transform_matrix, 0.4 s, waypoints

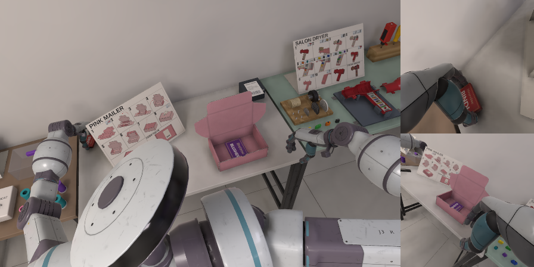R 357 -583 1063, 3 19 -98, 96 26 9, 41, tips 21 27 154, 30 89 155, 5 89 154. L 951 310 881, 1 6 -100, -94 35 1, 81, tips 21 -9 153, 30 -109 154, 6 -109 155. Base. Camera -191 -111 2029, 63 -11 -77, -29 -95 -11
right matrix: -0.272 0.962 0.035 0.357 0.946 0.261 0.191 -0.583 0.175 0.085 -0.981 1.063; gripper: 0.041; thumb: 0.021 0.027 0.154; index: 0.030 0.089 0.155; middle: 0.005 0.089 0.154
left matrix: -0.351 -0.936 0.009 0.951 -0.934 0.351 0.060 0.310 -0.059 0.013 -0.998 0.881; gripper: 0.081; thumb: 0.021 -0.009 0.153; index: 0.030 -0.109 0.154; middle: 0.006 -0.109 0.155
base: 0.000 0.000 0.000

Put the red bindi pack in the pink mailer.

right matrix: -0.264 0.964 0.033 0.358 0.949 0.254 0.188 -0.583 0.173 0.081 -0.982 1.062; thumb: 0.021 0.028 0.154
left matrix: -0.344 -0.939 -0.001 0.916 -0.937 0.343 0.065 0.333 -0.061 0.023 -0.998 0.923; gripper: 0.066; thumb: 0.021 -0.017 0.154; index: 0.030 -0.104 0.155; middle: 0.006 -0.106 0.155
base: -0.001 -0.001 0.000
